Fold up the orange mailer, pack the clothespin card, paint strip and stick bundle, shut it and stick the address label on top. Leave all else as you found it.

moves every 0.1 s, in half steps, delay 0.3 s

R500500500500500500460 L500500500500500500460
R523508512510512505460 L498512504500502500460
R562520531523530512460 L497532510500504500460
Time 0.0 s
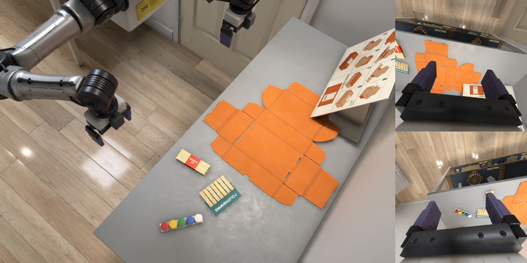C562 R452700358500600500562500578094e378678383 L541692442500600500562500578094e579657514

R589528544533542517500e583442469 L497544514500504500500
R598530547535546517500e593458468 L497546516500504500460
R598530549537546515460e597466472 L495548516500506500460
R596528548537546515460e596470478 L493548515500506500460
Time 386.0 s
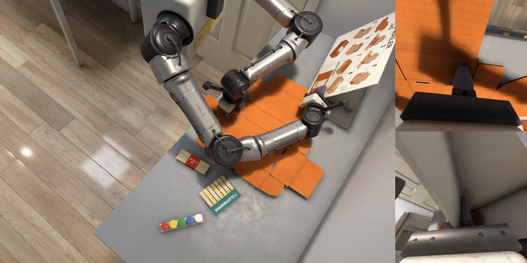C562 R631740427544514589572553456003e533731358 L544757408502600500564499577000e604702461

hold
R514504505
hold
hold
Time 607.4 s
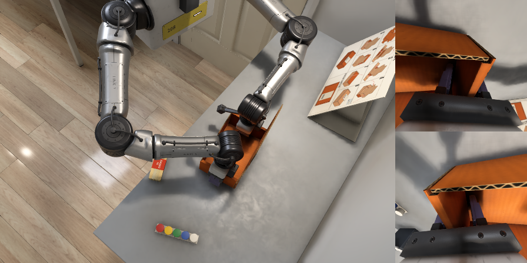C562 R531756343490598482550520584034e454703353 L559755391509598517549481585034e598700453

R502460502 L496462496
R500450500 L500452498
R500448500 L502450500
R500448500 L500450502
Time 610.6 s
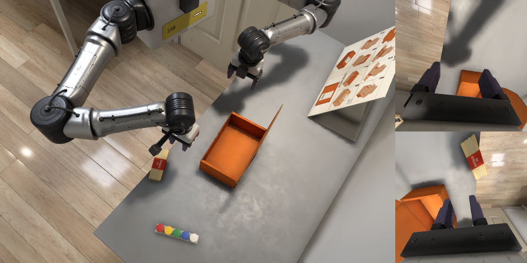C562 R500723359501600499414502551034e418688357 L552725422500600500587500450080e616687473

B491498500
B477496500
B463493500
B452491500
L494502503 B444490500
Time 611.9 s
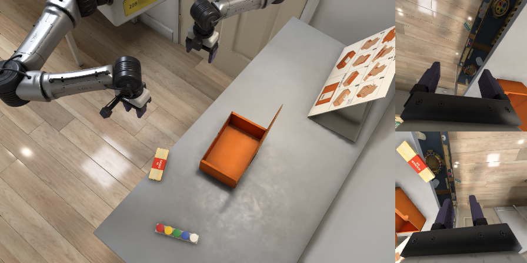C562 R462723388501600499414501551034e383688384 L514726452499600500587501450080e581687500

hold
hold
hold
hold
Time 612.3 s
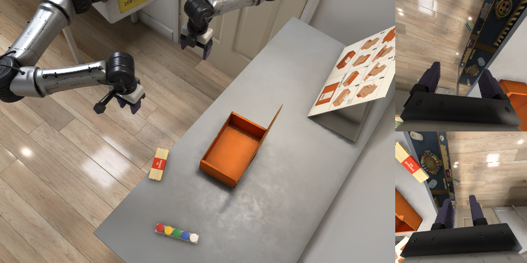C562 R459722390501600499414502551034e378688388 L512725453500600500587500450080e576687504

hold
hold
hold
hold
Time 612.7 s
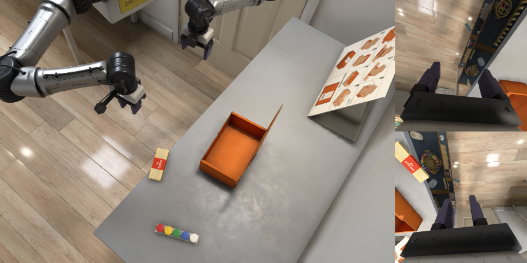C562 R459723390501600499414501551034e378688388 L512725453500600500587500450080e576687504

L507542515
L516586529
L519606540500496500500
L517604540500488500500
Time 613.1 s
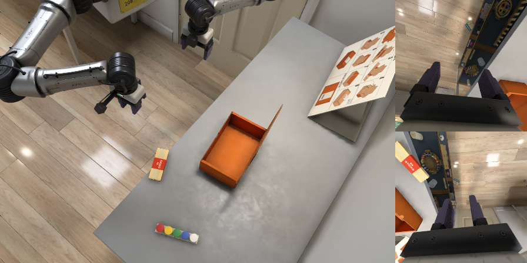C562 R459723390501600499414501551034e378688388 L512726454500600500587500450080e576687504

L515602537498478500500
L515602537498468498500
L515602541498462498500
L512600543498462500500
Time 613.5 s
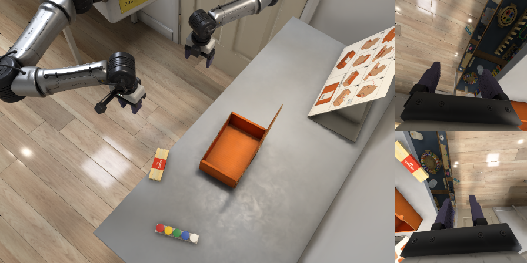C562 R459723390501600499414502551034e378688388 L516748462500600500590500455080e579700512

L510598547498462500500e502556552
L506598549498462498500
L504596551498462498500
L501596554498462500500
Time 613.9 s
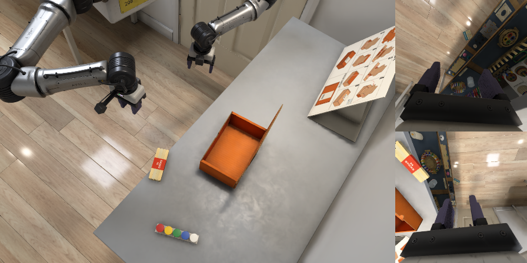C562 R459723390501600499414502551034e378688388 L519770470501600498598499481080e581714522

L501594558496462500500
R500500500 L499592560496462498500
L497590562498462498500e481548559
L495590564498462500500e479544558
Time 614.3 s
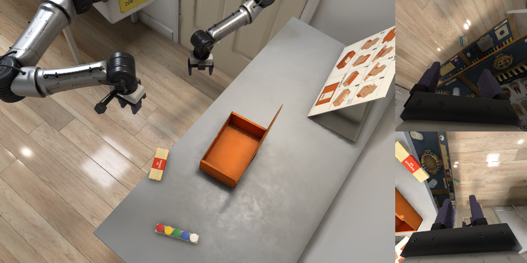C562 R459723390501600499414502551034e378688388 L520791482502600497599498510080e579726534

L495588564498462500500e477544560
L494588566498462498500e473544560
L494588566498462498500e471540560
L492588566498462500500e469536558
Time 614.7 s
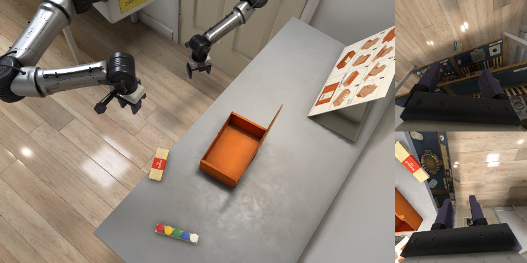C562 R459723390501600499414502551034e378688388 L519811495504600496593498538080e575737547

L492588566496462500500e467534553
L494586566496464498500
L492588568498464498500
L492588566498462500500
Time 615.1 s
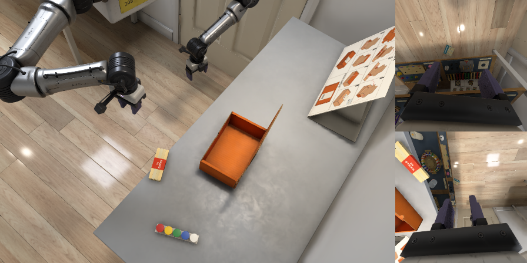C562 R459722390501600499414502551034e378688388 L518830509506600497578498562080e569746559

L492588566498462500500
L492586566498462498500e457530532
L492586566498462498500e455530528
L492586566496462500500e449530528
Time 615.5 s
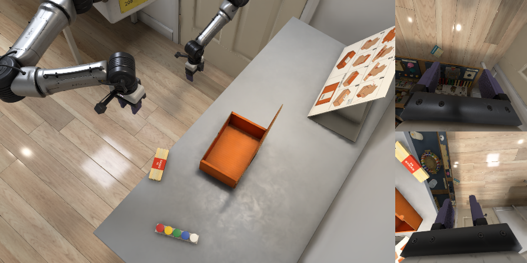C562 R459723390501600499414502551034e378688388 L517849523508600497558498582080e561754570

L492588566496462500500e446532525
L492586566498464500500e442532519
L492586566500474498500e439534513
L492586566500484498500e436534502
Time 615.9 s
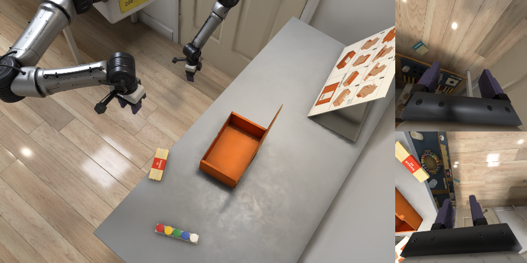C562 R460722390501600499414502551034e378688388 L515868538509600497532499595080e551760577

L492588566e432536492
L493580562e429534486
L495550538500500500500e453522490
L499516514e484508497
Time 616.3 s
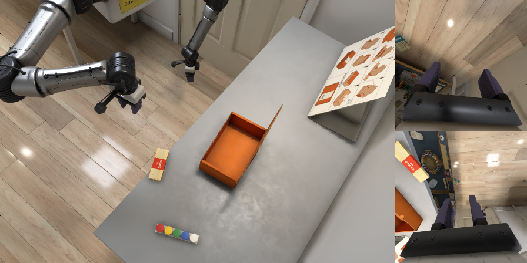C562 R459723390501600499414502551034e378688388 L514887552511599499515500599080e538768579

hold
L506498501500500500500
L500500500
hold
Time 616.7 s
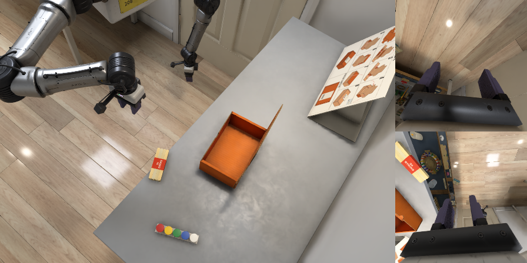C562 R459723390501600499414501551034e378688388 L513896559510599498515500599080e527773578

L496500498
L497500490
L496500482498502502500e490502499
L490502471496502502500e484504501
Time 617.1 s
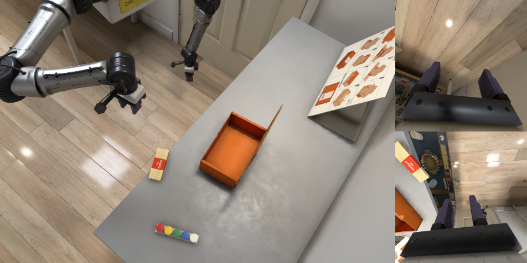C562 R459723390501600499414501551034e378688388 L513896559510599498515500599080e528773578

L485502465496502502500e480506498
L486500457494502501500e478508496
L486500451494502501500e474508498
L487500447494502501500e470510497
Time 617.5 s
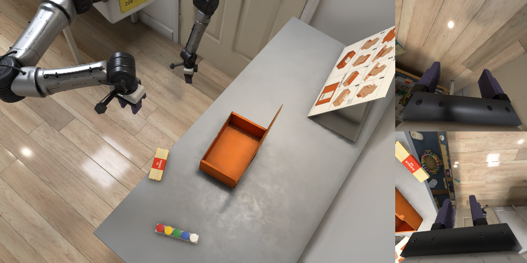C562 R460723390501600499414502551034e378688388 L511896554509600497516502599080e526773577

L489498447494502501500e466510499
L490496449494502501500e462508501
L496496451494502501500e460508501
L502496456494500499500e458508500
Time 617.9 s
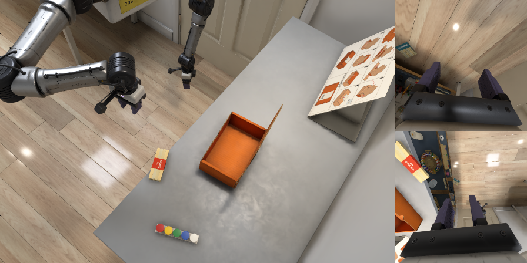C562 R459723390501600499414502551034e378688388 L508896543508599492518506598080e521775577

L507498466494500499500e456508500
L508498477e456506502
L511498489498500498500e453504504
L514498499e453502504
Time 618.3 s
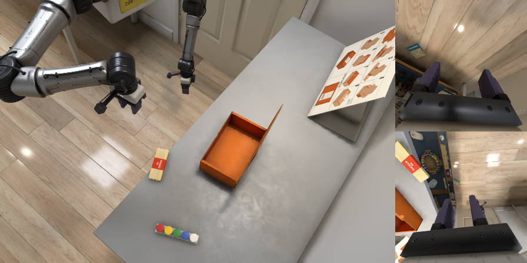C562 R459723390501600499414502551034e378688388 L508895533507599488518511598080e512777577

L517500512500498496500e453502506
L516502523502498496500e453500506
L513502535504498498500e453498506
L510502545506498499500e455496506
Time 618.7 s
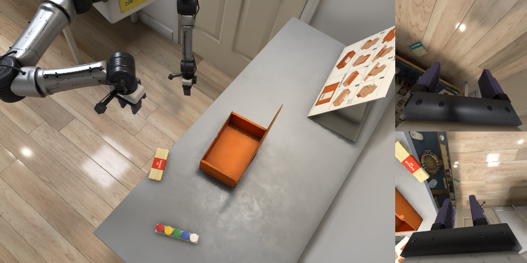C562 R459722390501600499414502551034e378688388 L510895531508599487518512598080e503778577

L510502551506498497500e459496507
L506502553506498497500e461496507
L503502554506498499500e465496507
L499502554508498501500e469496505
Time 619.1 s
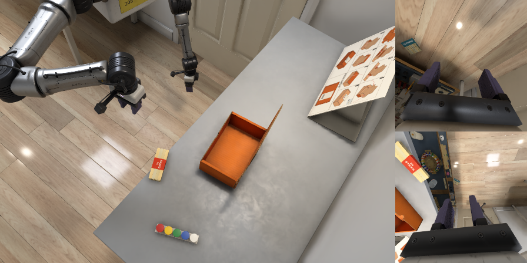C562 R459723390501600499414502551034e378688388 L513895539509599490517508598080e493778579

L498502550e472496504
L496502544506500499500e476496504
L497500536506500499500e482496502
L498500526e488498503
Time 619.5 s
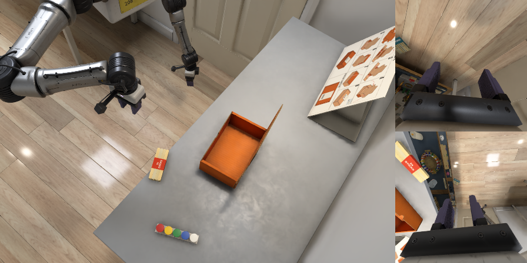C562 R459723390501600499414501551034e378688388 L514896551510599495516503599080e486777580

L499500516
L499500506502500500500
hold
hold
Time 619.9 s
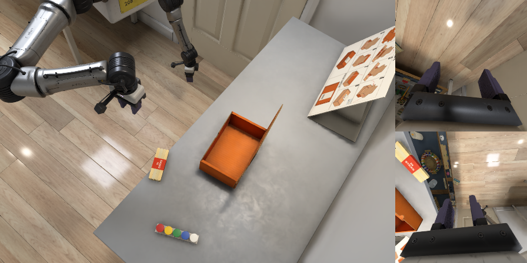C562 R459723390501600499414502551034e378688388 L513896558510599498516501599080e482776581

hold
hold
hold
hold
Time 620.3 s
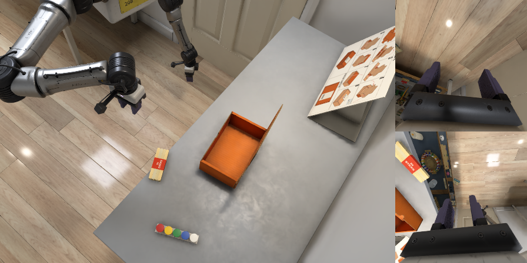C562 R459723390501600499414502551034e378688388 L513896559510599499516500599080e482776582

L502500500
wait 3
B500501498
B502501492
B504500483
B506501474
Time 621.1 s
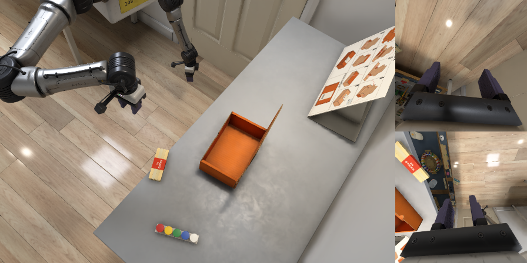C562 R459723390501600499414502551034e378688388 L513896559510599499516500599080e482776582

B507502464
B509502455
B511503447
B513504440
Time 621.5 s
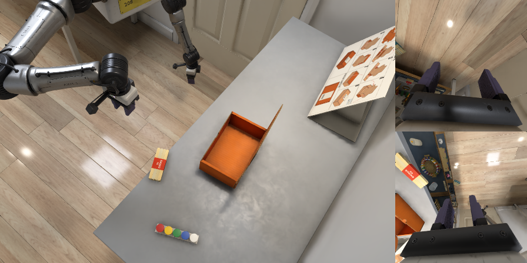C562 R453722388501600499417502556034e373688390 L517896553510599498521500598080e486776579

B514505434
B515506429
B516507425
B516509421
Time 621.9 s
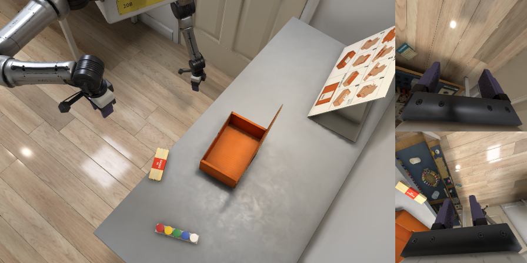C562 R435723386501600499427502569034e358688400 L525896539510599496537500593080e498776570

B516510418
B516511417
R500500500 B515512418
B514512420
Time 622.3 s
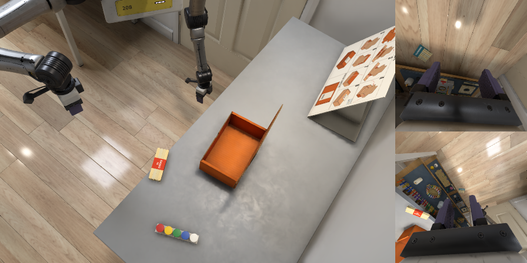C562 R411723389501600499445502583034e340688419 L534896517509599494557500582080e514776553

B512513422
B511513426
B510512431
B508511436
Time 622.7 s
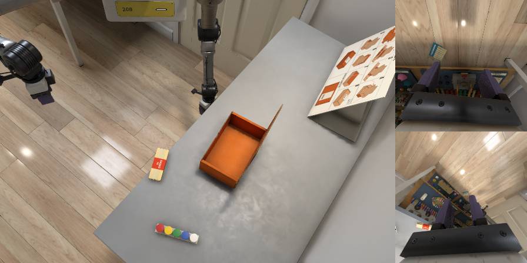C562 R389723398501600498467502594034e326688446 L538896493507599492575500566080e528776533

B506511442
B505510450
B504508459
B503506468
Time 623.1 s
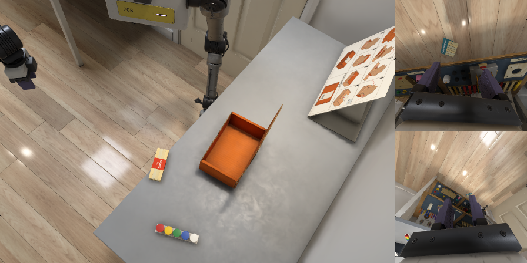C562 R373723412500600498486502599034e321688472 L539896474505599491587500549080e537776515

B502504477
B501502486
hold
hold
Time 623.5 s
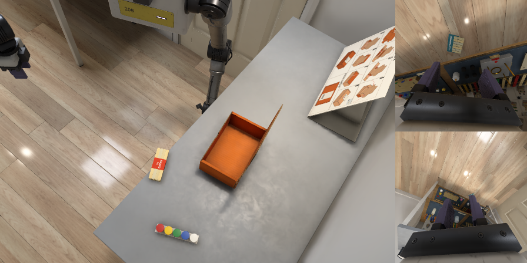C562 R366723421500600498498502600034e321688488 L538896464504599491592500539080e541776504

hold
hold
hold
R500506500 L500506500e500506500
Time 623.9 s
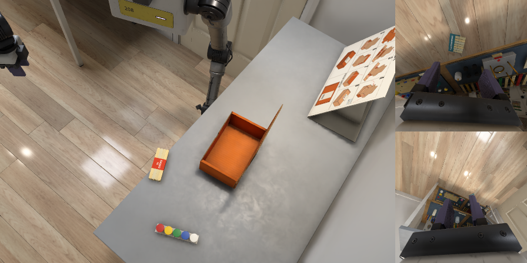C562 R365723423500600498499502600034e321688492 L537896463504599491593500537080e541776502

R500514500e500514500 L500514500e500514500
R500524500e500524500 L500524500e500524500
R500532500e500532500 L500532500e500532502
R500540500e500540500 L500540500e500540502
R500546500e500544500 L500546500e498544498
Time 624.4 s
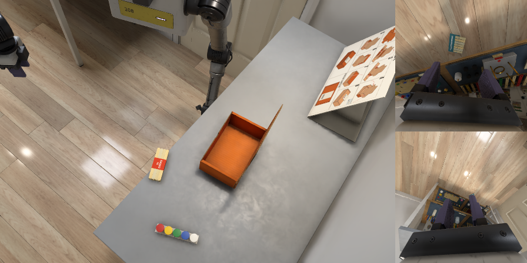C562 R365724423500600499499501600034e321690492 L537898463504599491593500537080e541777502

R500552500e500548502 L500552500e497548488
R500550500e500546502 L500550500e497546490
R500544500e500542500 L500544500e498542498
R500540500e500542500 L500540500e500542500
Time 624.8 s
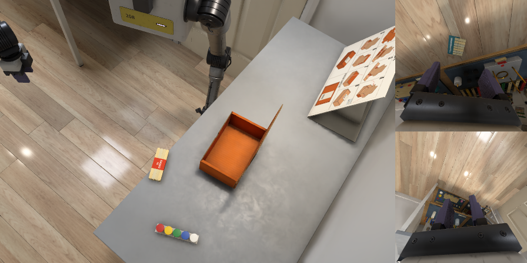C562 R365733423500600499499501600034e321698492 L537906463504599491593500537080e541786501

R500542502e500542500 L500542500e500542498
R500542500e500542500 L500544500e500542498
R500540500e500540500 L500540498e502542502
R500542500e500542500 L500540500e500542502
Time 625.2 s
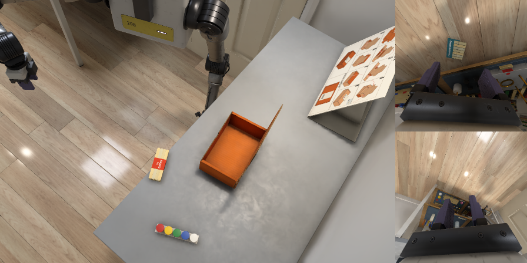C562 R365743423500600498499502600034e321708492 L537916463504599491593500537080e540795500

R500542500e500542500 L500540502e500540502
R500540500e500540500 L500540500e500540502
R500540500e500540500 L500542500e500542500
R500540500e500542500 L500542500e500542500
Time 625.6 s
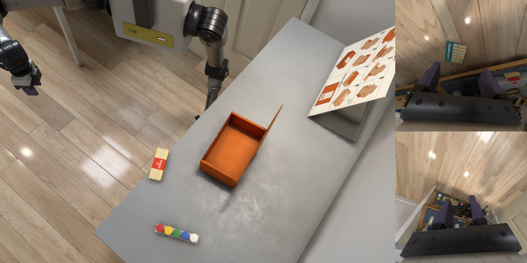C562 R365752423500600498499502600034e321716492 L537925463504599491593500537080e540804500

R500542500e500542500 L500542500e500542498
R500540500e500540500 L500540500e500540500
R500540500e500540500 L500538500e502540502
R500540500e500540500 L500540500e500540502
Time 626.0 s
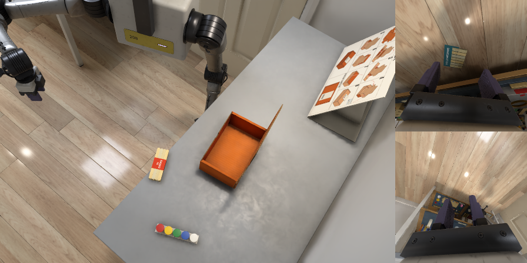C562 R365761423500600498499502600034e321725492 L537934463504599490593500537080e540813500

R500542500e500542500 L500542500e500542500
R500542500e500542500 L500542500e500542500
R500540500e500542500 L500540500e502540502
R500540500e500542500 L500540500e500542500
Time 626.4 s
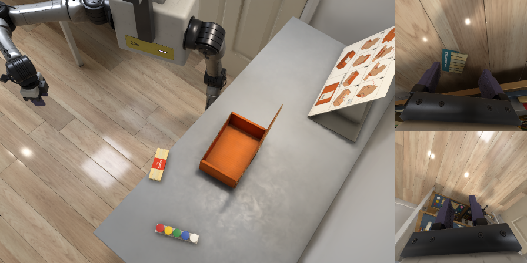C562 R365769423500600498499502600034e321734492 L537943463504599491593500537080e540822500

R500540500e500540500 L500540500e500542500
R500542500e500540500 L500542500e500542500
R500542500e500542500 L500542500e500542500
R500540500e500542500 L500540500e500542500
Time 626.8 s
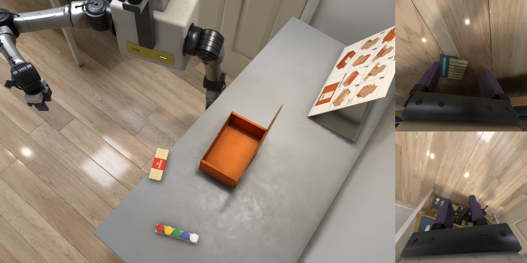C562 R365778423500600498499502600034e321743492 L537952463504599491593500537080e540831500

R500536500e500538500 L500536500e501538506
R500528500e500536498 L500528500e505536516
R500518500e500526498 L500518500e505524512
R500510500 L500510502e502512504
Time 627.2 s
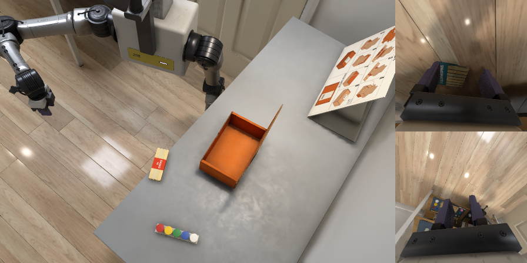C562 R365787423500600498499502600034e321752492 L537961463504599491593500537080e540840500

hold
hold
hold
hold
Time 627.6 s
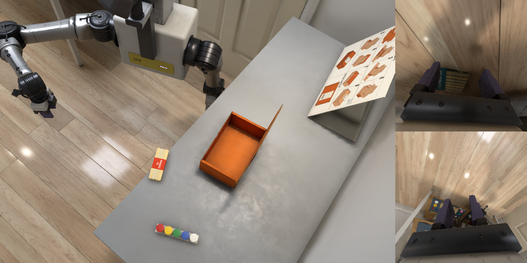C562 R365791423500600498499502600034e321757492 L537965464504599491593500537080e541845502

L502502500
L505504490502500500500
L508506481504502502500
L508506475504502502500
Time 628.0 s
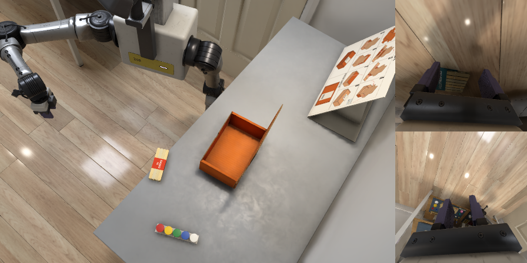C562 R365791423500600498499502600034e321757492 L537965463504599490593500537080e541845502

L510506475504502502500
L510508477504504502500
L508510479504504500500
L506516482506502501500
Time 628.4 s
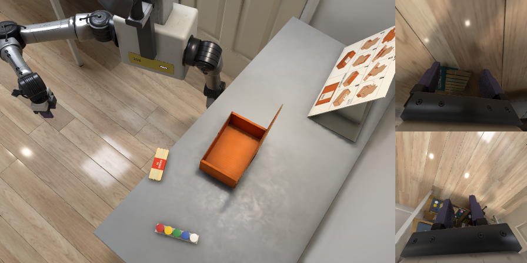C562 R365792423500600498499502600034e321758492 L538966460503600492593500537080e543846498

L503520486
L503520490502502502500
L502518498502502502460
L502514502500500500460
